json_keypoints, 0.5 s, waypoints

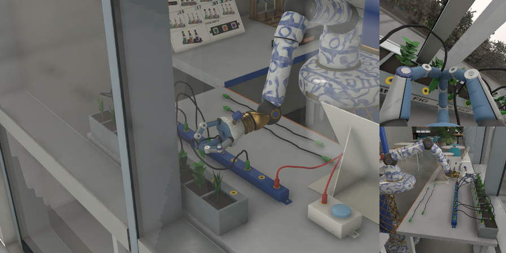R 788 132 158, 98 -12 -13, -11 -99 10, 2, tips 0 -13 132, 2 3 134, -9 6 132. Base. Camera 1644 1354 1013, -50 -73 -47, -81 59 -5
{"arm": {"points": [669.5, 146.5, 174.0, 788.7, 142.8, 156.9, 786.3, 121.1, 159.1], "thumb": [0.0, -12.7, 131.5], "index": [1.6, 2.7, 134.0], "middle": [-9.0, 6.5, 132.0]}, "base": [0.0, 0.0, 0.000]}

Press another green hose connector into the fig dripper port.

{"arm": {"points": [677.0, 142.2, 156.5, 796.5, 137.5, 142.5, 794.3, 117.8, 144.7], "thumb": [0.0, -8.7, 129.6], "index": [-5.4, -3.3, 127.0], "middle": [-5.0, 2.4, 128.1]}, "base": [0.4, 0.0, 0.000]}
